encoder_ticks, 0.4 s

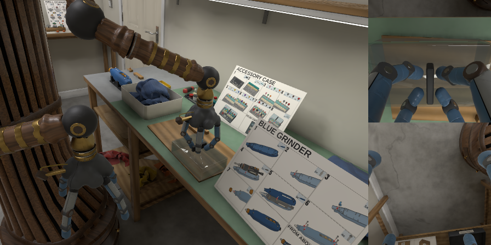R joints 86 37 -104 118 37 -105 -58, 503 -304 56, 0 0 -100, 0 100 0, 195, tips 0 -110 179, 109 0 179, 0 109 179, -109 0 179. L joints -53 79 112 82 -82 -67 -23, 718 83 85, 0 0 -100, -98 -17 0, 36, tips 0 28 179, 28 0 179, 0 -28 179, -28 0 178. Torso joints 456. Base. Camera 903 -734 663, -26 83 -50, 94 34 7
3021,2467,869,3392,2469,859,1389,195,0,-110,179,109,0,179,0,109,179,-109,0,179,1445,2952,3322,2981,1118,1287,1788,36,0,28,179,28,0,179,0,-28,179,-28,0,178,456,0,0,2048

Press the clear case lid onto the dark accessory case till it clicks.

3021,2467,869,3392,2469,859,1389,195,0,-110,179,109,0,179,0,109,179,-109,0,179,1445,2952,3322,2983,1120,1288,1786,26,0,23,179,23,0,179,0,-23,179,-24,0,178,456,0,0,2048
